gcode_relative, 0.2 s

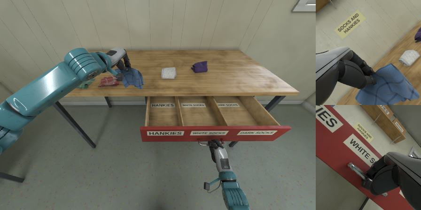R 483 -273 670, 87 0 -49, 49 0 87, 0, tips 15 42 122, 20 51 124, 5 50 123. L 702 138 981, 55 -15 -82, -79 21 -58, 0, tips 14 -37 125, 21 -51 126, 6 -52 126. Base. Head 0 45. Camera 212 -1 1226, 71 0 -71, 0 -100 0

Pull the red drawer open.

T1 G91 G1 X-6.5 Y0.8 Z0.0
